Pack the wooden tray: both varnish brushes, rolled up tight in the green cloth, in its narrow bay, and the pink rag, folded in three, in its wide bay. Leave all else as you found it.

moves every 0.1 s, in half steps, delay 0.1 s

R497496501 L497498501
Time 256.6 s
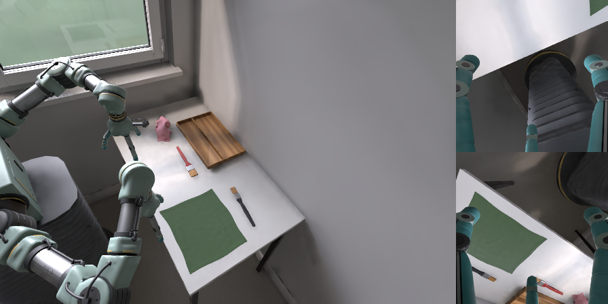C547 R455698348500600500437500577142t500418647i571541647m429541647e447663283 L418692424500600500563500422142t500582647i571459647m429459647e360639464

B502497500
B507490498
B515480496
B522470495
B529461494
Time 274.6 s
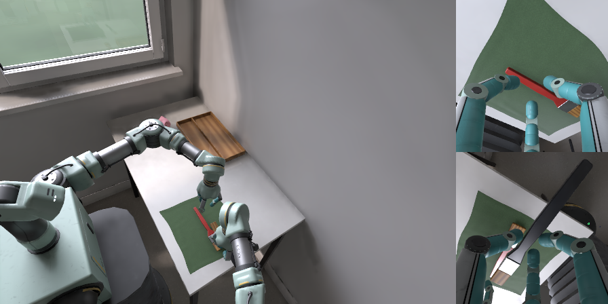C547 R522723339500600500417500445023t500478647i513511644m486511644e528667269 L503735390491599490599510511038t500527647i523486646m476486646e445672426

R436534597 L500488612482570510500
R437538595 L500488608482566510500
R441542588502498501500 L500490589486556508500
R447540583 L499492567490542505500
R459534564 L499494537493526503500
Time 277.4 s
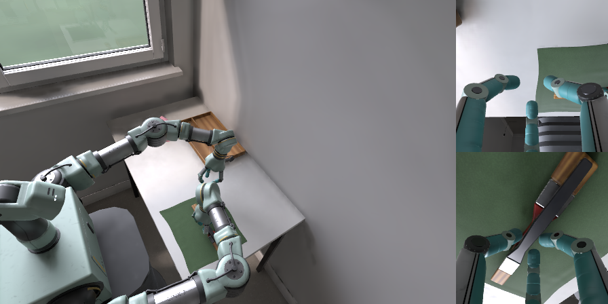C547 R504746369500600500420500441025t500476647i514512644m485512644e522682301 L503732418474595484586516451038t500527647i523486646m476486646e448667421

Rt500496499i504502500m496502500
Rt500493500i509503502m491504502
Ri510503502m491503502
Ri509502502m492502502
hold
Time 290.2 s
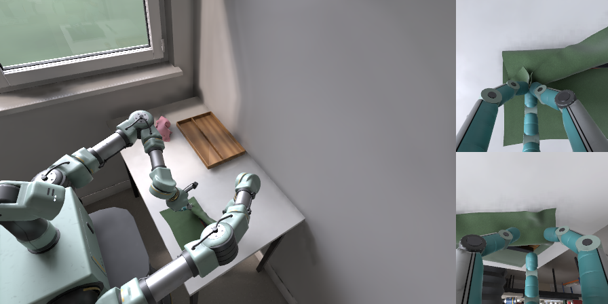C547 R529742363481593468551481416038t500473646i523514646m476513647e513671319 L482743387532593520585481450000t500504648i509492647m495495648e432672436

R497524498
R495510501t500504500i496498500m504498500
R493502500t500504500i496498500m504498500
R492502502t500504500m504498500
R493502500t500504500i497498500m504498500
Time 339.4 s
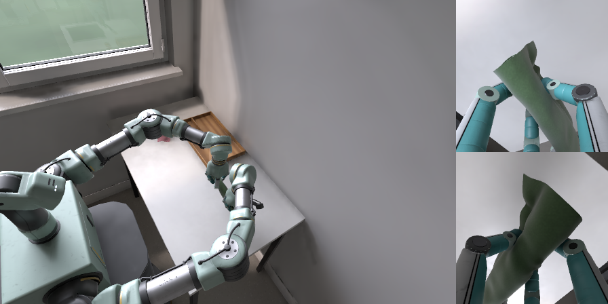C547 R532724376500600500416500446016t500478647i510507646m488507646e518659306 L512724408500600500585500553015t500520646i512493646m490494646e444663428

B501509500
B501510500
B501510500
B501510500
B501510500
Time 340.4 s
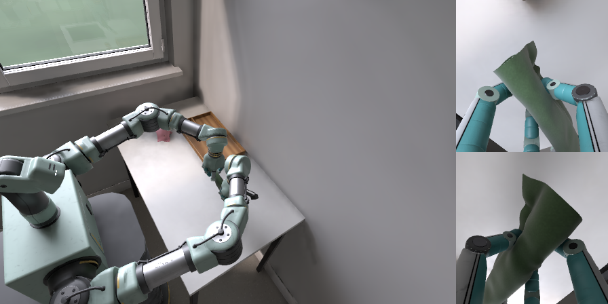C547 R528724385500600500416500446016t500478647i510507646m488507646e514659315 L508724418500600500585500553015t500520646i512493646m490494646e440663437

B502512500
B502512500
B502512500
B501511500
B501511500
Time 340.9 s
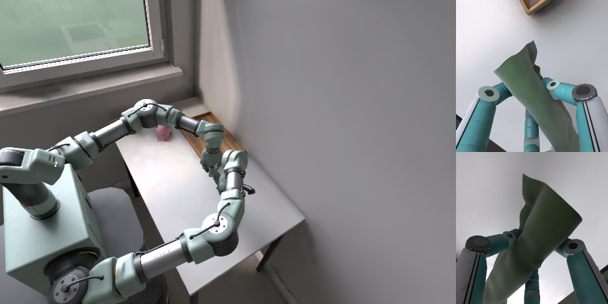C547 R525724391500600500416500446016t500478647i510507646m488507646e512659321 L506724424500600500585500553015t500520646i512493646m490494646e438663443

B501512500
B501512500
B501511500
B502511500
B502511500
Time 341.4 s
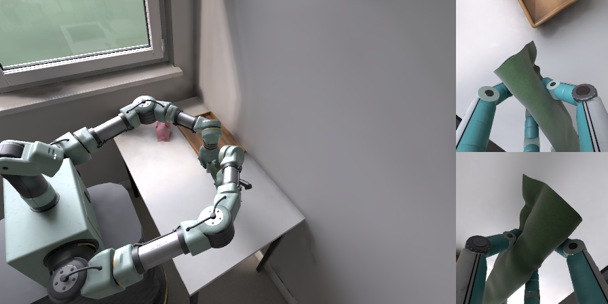C547 R523724395500600500416500446016t500478647i510507646m488507646e509659326 L503724428500600500585500553015t500520646i512493646m490494646e435663448

B502510500
B501510500
B501510500
B501509500
B501509500
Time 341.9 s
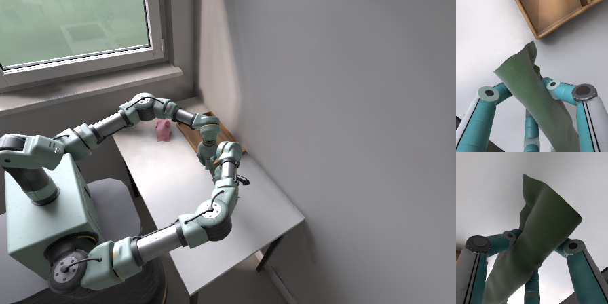C547 R520724401500600500416500446016t500478647i510507646m488507646e507659331 L501724433500600500585500553015t500520646i512493646m490494646e433663453

B501508500
B501508500
B501507500
B501507500
B501506500
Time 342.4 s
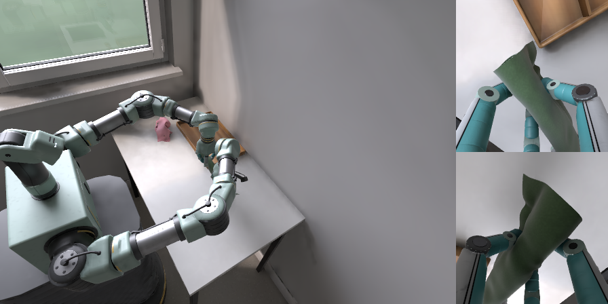C547 R519724404500600500416500446016t500478647i510507646m488507646e505659335 L500724437500600500585500553015t500520646i512493646m490494646e432663457

B501506500
B500505500
B500505500
B500504500
B501503500
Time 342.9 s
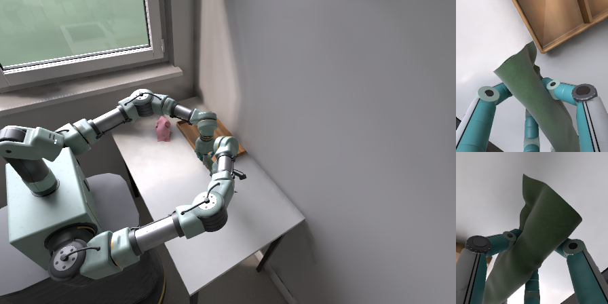C547 R518724407500600500416500446016t500478647i510507646m488507646e504659337 L498724440500600500585500553015t500520646i512493646m490494646e430663459

B501502500
hold
B500501500
B500501500
B500505500
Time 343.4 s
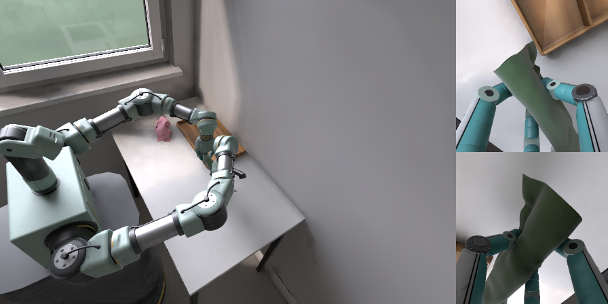C547 R518724408500600500416500446016t500478647i510507646m488507646e504659338 L498724441500600500585500553015t500520646i512493646m490494646e430663460

B501509500
B501509500
hold
hold
B500501500
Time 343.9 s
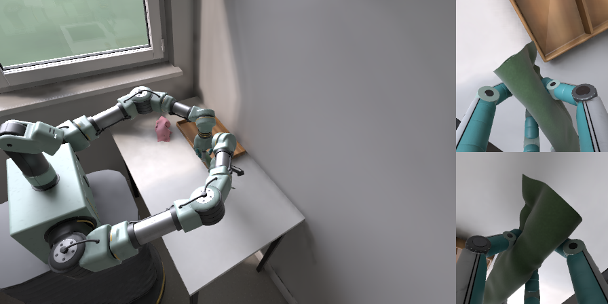C547 R516724411500600500416500446016t500478647i510507646m488507646e503659341 L496724444500600500585500553015t500520646i512493646m490494646e429663463

B500502500
B500503500
B501503500
B501504500
B501505500
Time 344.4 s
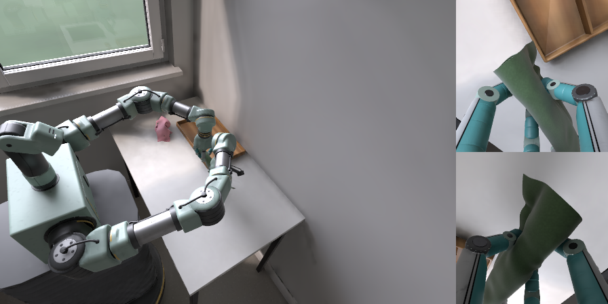C547 R516724412500600500416500446016t500478647i510507646m488507646e502659342 L496723444500600500585500553015t500520646i512493646m490494646e428663464

B500505500
B500506500
B501506500
B501507500
B501508500
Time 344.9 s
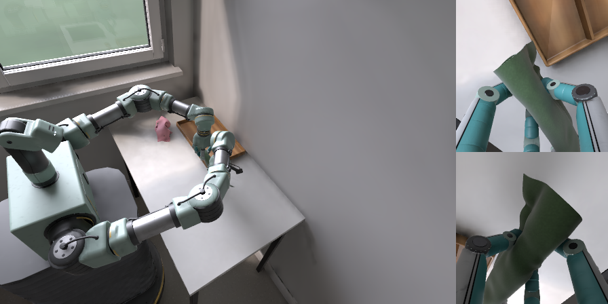C547 R514724414500600500416500446016t500478647i510507646m488507646e501659344 L495723447500600500585500553015t500520646i512493646m490494646e427663467

B501508500
B501508500
B501509500
B501510500
B501510500
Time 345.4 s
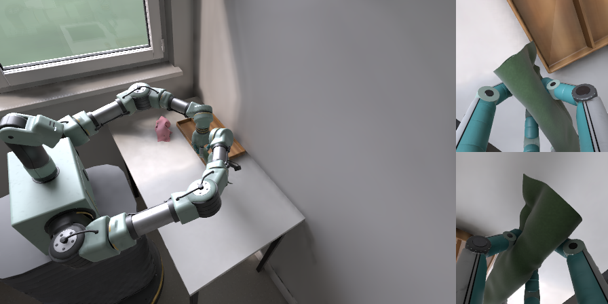C547 R513724418500600500416500446016t500478647i510507646m488507646e499659348 L494724450500600500585500553015t500520646i512493646m490494646e425663470

B501510500
B502511500
B502511500
B501511500
B501511500
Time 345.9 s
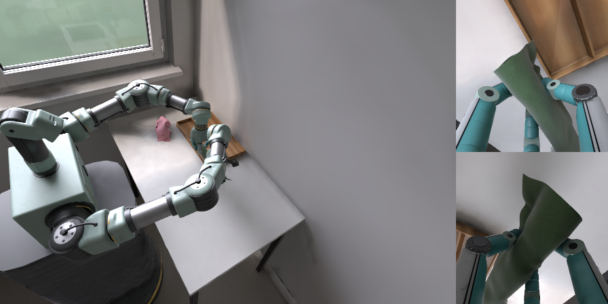C547 R511724423500600500416500446016t500478647i510507646m488507646e497659353 L491724456500600500585500553015t500520646i512493646m490494646e423663475

B502511500
B502511500
B501512500
B501512500
B502512500
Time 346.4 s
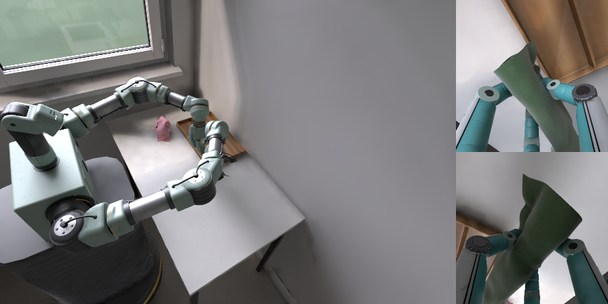C547 R509724428500600500416500446016t500478647i510507646m488507646e495659358 L489724461500600500585500553015t500520646i512493646m490494646e421663480

B502512500
B501512500
B501511500
B501511500
B502511500
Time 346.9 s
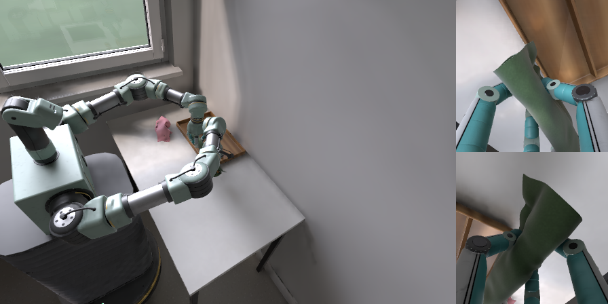C547 R506724433500600500416500446016t500478647i510507646m488507646e492659364 L487724466500600500585500553015t500520646i512493646m490494646e418663486

B502511500
B501511500
B501511500
B501510500
B501510500
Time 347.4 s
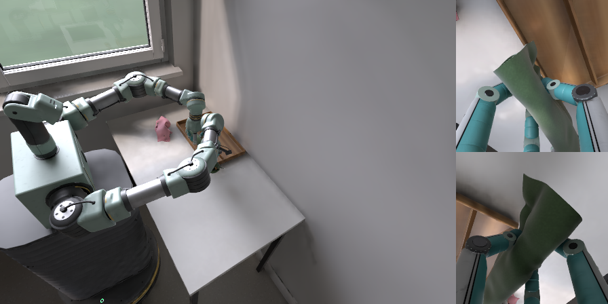C547 R503724439500600500416500446016t500478647i510507646m488507646e490659369 L484724472500600500585500553015t500520646i512493646m490494646e416663491

B501510500
B501509500
B501508500
B501508500
B501508500
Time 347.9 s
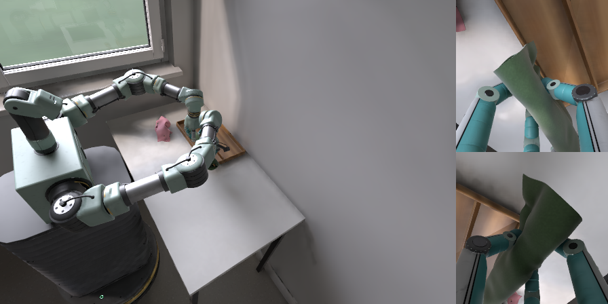C547 R502724443500600500416500446016t500478647i510507646m488507646e488659373 L482724476500600500585500553015t500520646i512493646m490494646e414663495

B501507500
B501506500
B501506500
B501505500
B501505500
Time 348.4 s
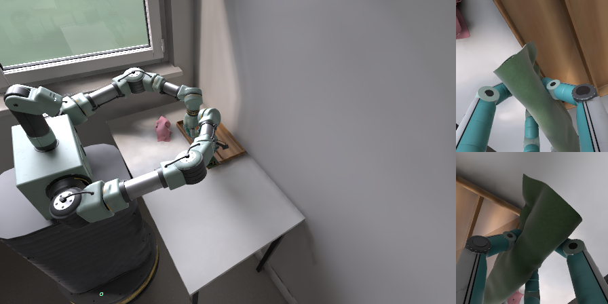C547 R500724446500600500416500446016t500478647i510507646m488507646e487659376 L481724479500600500585500553015t500520646i512493646m490494646e413663499

B500504500
B500503500
B500502500
B501502500
hold
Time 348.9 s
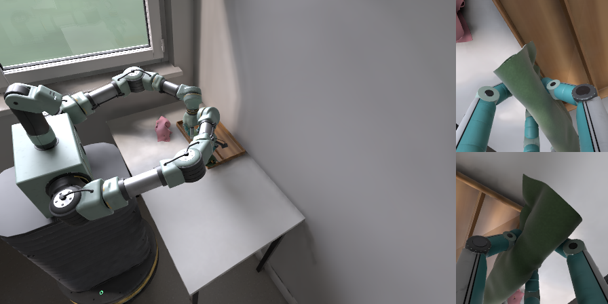C547 R499724448500600500416500446016t500478647i510507646m488507646e486659378 L480723481500600500585500553015t500520646i512493646m490494646e412663500

hold
B500501500
hold
B500502500
B500503500
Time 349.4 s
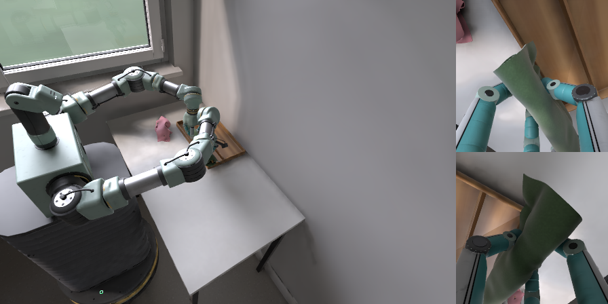C547 R499724448500600500416500446016t500478647i510507646m488507646e486659379 L480724481500600500585500553015t500520646i512493646m490494646e412663501

B500504500
B501505500
B501506500
B501507500
B501507500
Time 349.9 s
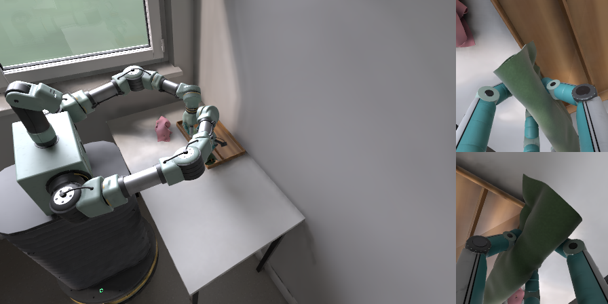C547 R499724450500600500416500446016t500478647i510507646m488507646e485659381 L479724483500600500585500553015t500520646i512493646m490494646e411663503

B501508500
B501509500
B501510500
B501510500
B501510500
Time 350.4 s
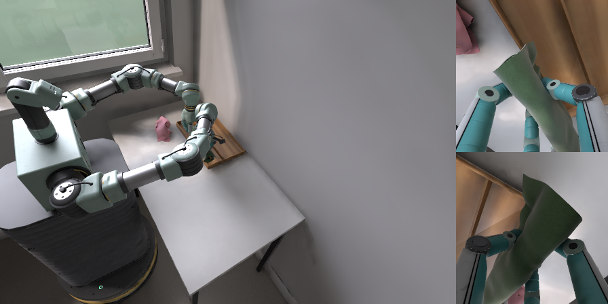C547 R497724454500600500416500446016t500478647i510507646m488507646e483659384 L477724487500600500585500553015t500520646i512493646m490494646e409663507

B501510500
B502511500
B502512500
B501512500
B501511500
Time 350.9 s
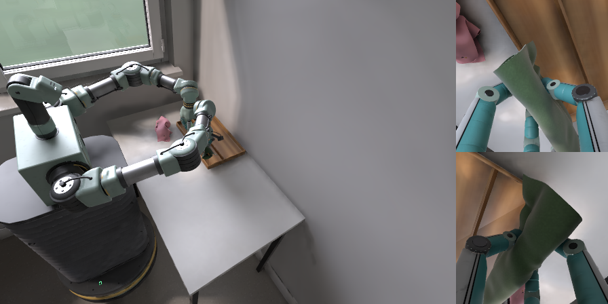C547 R494724460500600500416500446016t500478647i510507646m488507646e481659390 L475724492500600500585500553015t500520646i512493646m490494646e407663512

B501511500
B502511500
B501512500
B501511500
B501511500
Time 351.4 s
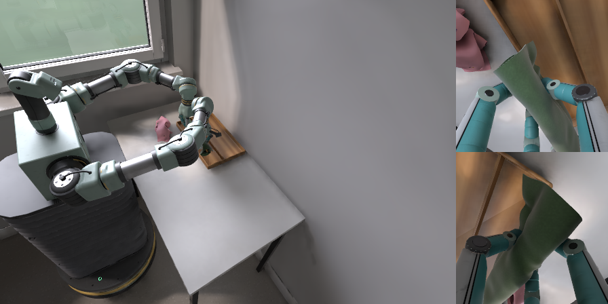C547 R492724465500600500416500446016t500478647i510507646m488507646e479659395 L473724498500600500585500553015t500520646i512493646m490494646e405663517

B502510500
B502510500
B501509500
B501508500
B501508500
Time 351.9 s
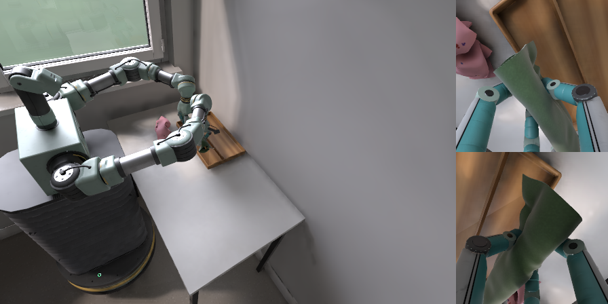C547 R490724470500600500416500446016t500478647i510507646m488507646e477659400 L471724502500600500585500553015t500520646i512493646m490494646e403663522

B501507500
B500506500
B500505500
B501505500
B501504500
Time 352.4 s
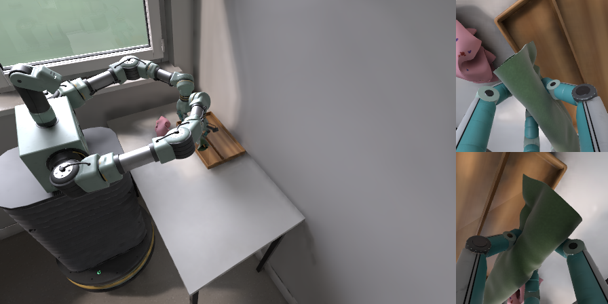C547 R488724472500600500416500446016t500478647i510507646m488507646e475659403 L469724505500600500585500553015t500520646i512493646m490494646e401663525

hold
B500502500
hold
hold
hold
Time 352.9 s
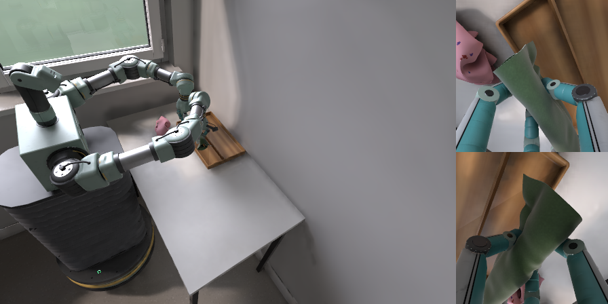C547 R488724473500600500416500446016t500478647i510507646m488507646e475659404 L469724506500600500585500553015t500520646i512493646m490494646e401663526

hold
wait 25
R496514502 L495514504
R495534509 L493534507
R492560516 L491560515500498500500
R494572522500498500500 L492572521
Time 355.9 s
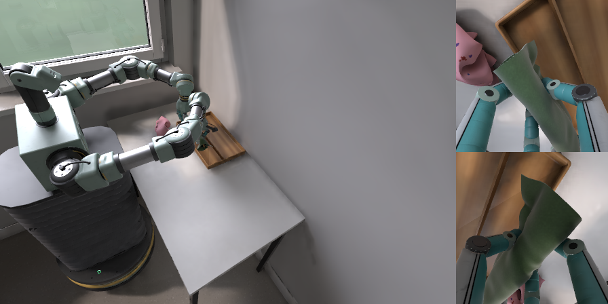C547 R488726474500600500416500446016t500478647i510507646m488507646e475661405 L468726507500600500585500553015t500520646i512493646m490494646e400664527

R501570522 L500570523
R510558522 L509560520
R517544518 L516546517
R519536514 L518536513
R517530510 L517528510
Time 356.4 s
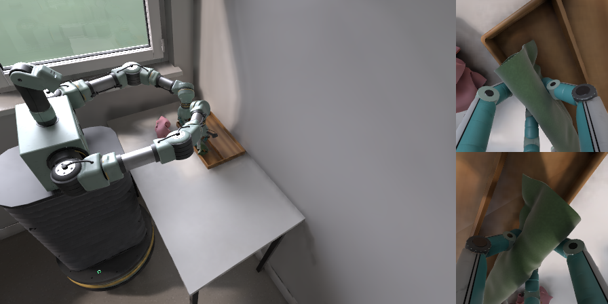C547 R489740479500600500416500446016t500478647i510507646m488507646e473670411 L469740511500600500584500554015t500520646i512493646m490494646e401673528

R514524508 L514524508
R510520506 L510522506
R507518504 L509518505
R503512502501500498500 L505512503
hold
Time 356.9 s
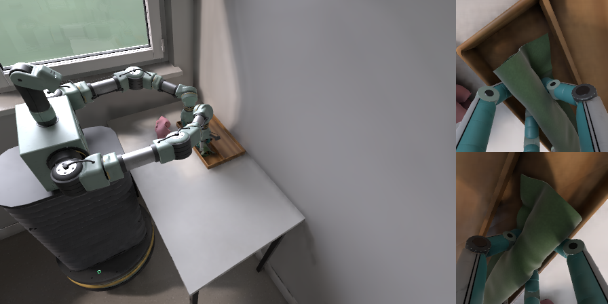C547 R493746481500600500416500446016t500478647i510507646m488507646e472675414 L473746514500600500584500554015t500520646i512493646m490494646e403677525

hold
hold
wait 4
Rt500501500i501500501m499500501
Rt500495500i509504501m492504501 L497496498t500505501i506497501m493497501
Rt500486500i519510501m482510501 Lt500512501i514492501m484491501
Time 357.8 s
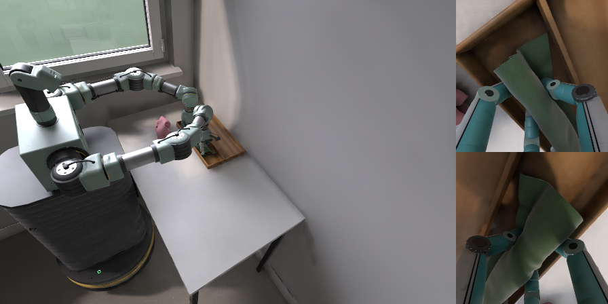C547 R493747481500600500416500446017t500478647i510507647m487507646e472676415 L473747514500600500584500554015t500520646i512493646m490494646e404678525

Rt500482500i524513500m478513500 Lt500515500i518490500m480489500
Rt500486500 L497498498t500513499
hold
Lt500502500i504498500
Ri503502500
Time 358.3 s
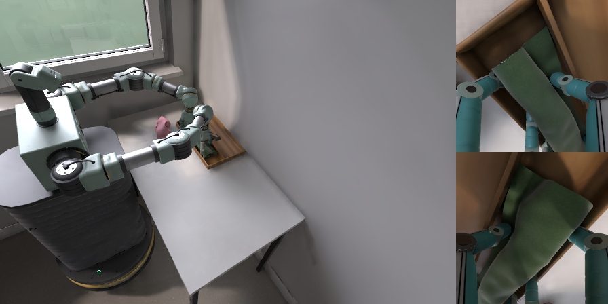C547 R493747481500600500416500446063t500460647i534519647m466519647e472676415 L473747514500600500584500554055t500537646i530483647m470483647e404678525

Rm498502500
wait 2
L497498498
L495498497
hold
R496498495 L495496497
hold
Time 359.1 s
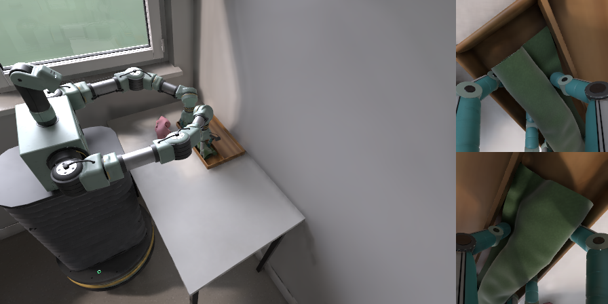C547 R493747481500600500416500446066t500459647i536520647m464520647e471676415 L473747514500600500584500554056t500536647i531482647m469482647e403678525

Ri501501499 L495496497t500499500
hold
hold
L497498498
hold
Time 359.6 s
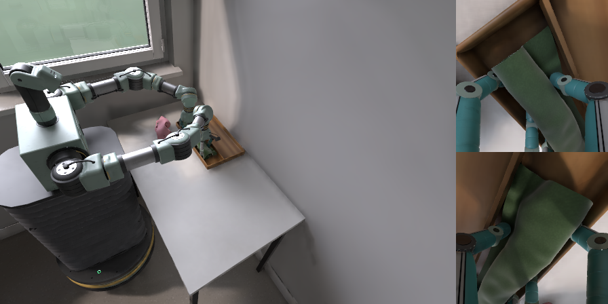C547 R493747481500600500416500446066t500459647i536520646m464520647e472676414 L472747513500600500584500554055t500536647i531482647m469482647e403678525

Ri501501501 L496498495
R495498497
Ri500501501 Lt500501500
L497496498
Rm501502500
R497494498t500495500i504503500m496504500 L497494498t500506500i505497500m495497500
R498484496i505504500m495505500 L497484498t500510500i509495500m491495500
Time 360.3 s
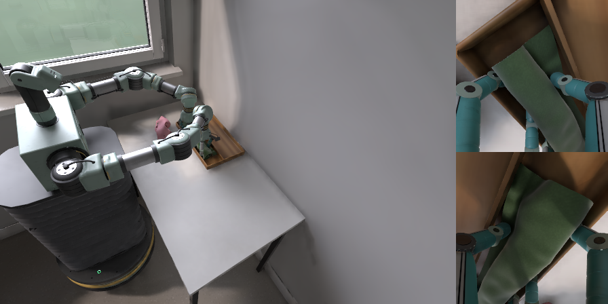C547 R492747481500600500416500446067t500459647i537521647m464520647e472676414 L472747513500600500584500554056t500536647i531482647m469482647e403678526

R496472495 L495474497i508495500
R496462495i501501500m496504500 L495464497
R495456497i500499500m499500500 L495456497
R497444498i499499500m501498500 L497444498
R495432497 L497430498
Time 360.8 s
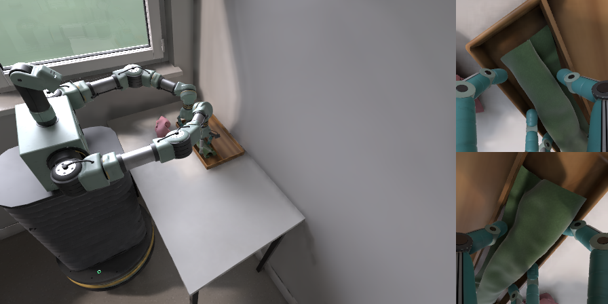C547 R492741481500600500416500446078t500454647i541524647m459525647e472672413 L472741513500600500584500554075t500546647i539477647m461477646e402675526

R494414494 L498416496
R493412493 L498412496
R494422494 L499424497
R495444497 L498444499
R497470498 L498468499
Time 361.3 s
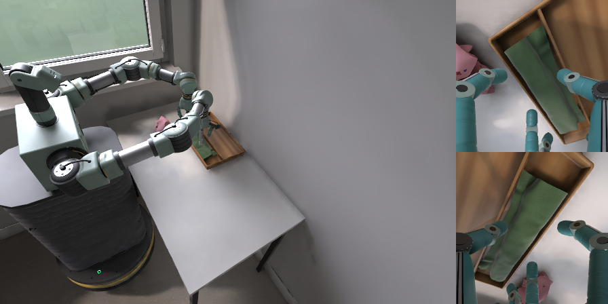C547 R491726480500600500416501446076t500454647i540523647m460523647e471662412 L472726513500600500584500554075t500546647i539477647m461477646e402665526

hold
hold
hold
R499504497t500494500i505502500m495503500 L499506497t500506500i505497500m495497500
R502512497501500498500t500485500i512507500m488507500 L499512497501500498500t500514500i513493500m487493500
R505518496t500478500i519511500m481511500 L502520497t500521500i519489500m481489500
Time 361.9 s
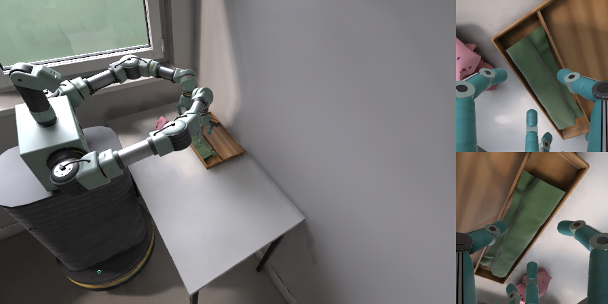C547 R491723480500600500416500446078t500453647i541524647m459524647e471660412 L472723513500600500584500554077t500547647i540477647m460477647e402662525

R505520496501500498500t500481500i517510500m483510500 L502520497502500497500t500519500i518490500m482490500
R505520496501500498500 L502522497
R505522496502500497500 L502520497502500497500
R505522496 L502520497
R503520495502500497500 L502520497502500497500
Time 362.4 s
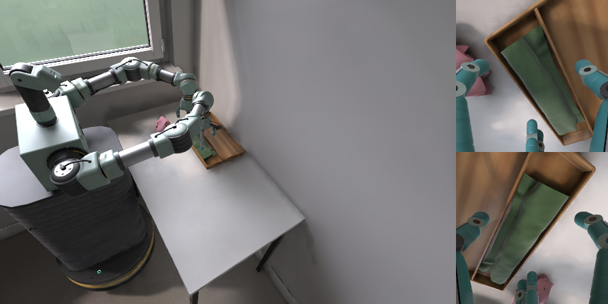C547 R493727480501600501416502446124t500430647i561535647m439535647e472663411 L473728513502600501584498554125t500570647i561465647m439465647e402665525

R505520496 L502520497
R505520496502500497500 L501520498502500497500
R505520496 L501520498
R503520495502500497500 L502520497502500497500
R503520495 L502520497
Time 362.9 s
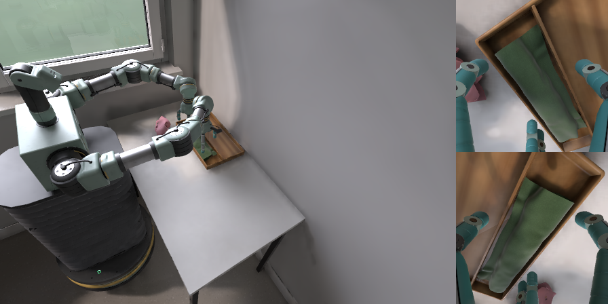C547 R494733480504600502416504446125t500430647i561535647m439535647e473666410 L474732512504600502584496554126t500571647i561465647m439465647e402668526

R506520494502500497500 L502520497
R505520496 L502520497501500498500
R505520496 L504520498502500497500
R502524497501500498500 L501524498
R502526497 L499528497
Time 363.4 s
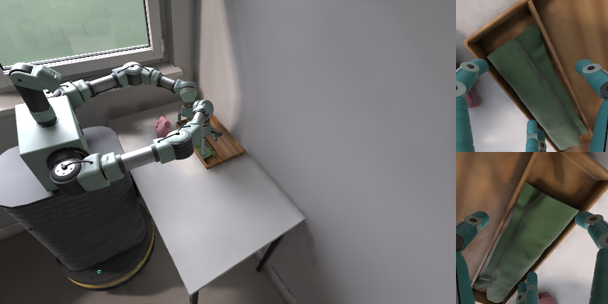C547 R496737479505600503416506446125t500430647i561535647m439535647e474669409 L475737512505600503584494554126t500571647i561465647m439465647e403672525

R499532497 L498532499
R499534497 L498532499
R503528502 L503528502
R510518506 L510520506
R515510509 L517510510
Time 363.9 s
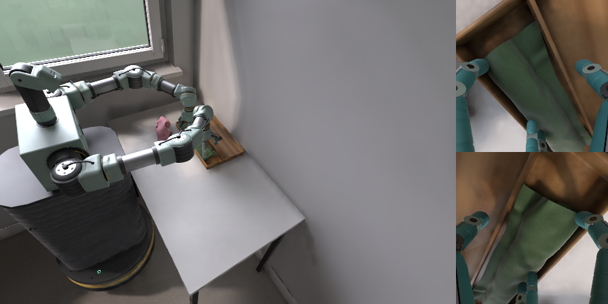C547 R497744479506600504416507446125t500430647i561535647m439536647e474673409 L475744512506600503584493554126t500571647i561465647m438465647e403676525

R520510512m500498500 L519508514
R524508515m500496501 L523506516
R523506516m501495501 L521504515m501506502
R510494506m502493502 L509494508504498500500
R493478496 L495480497m502508502
